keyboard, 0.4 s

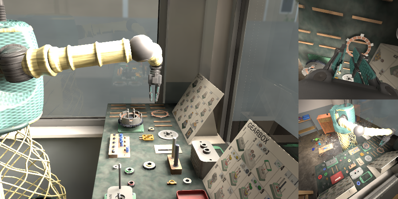R 43 535 1541, -3 97 -23, 100 2 -3, 21. Base. Camera 640, 1 33 94, 100 -3 0

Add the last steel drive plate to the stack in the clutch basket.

> d61 f18 w63 i1 e1
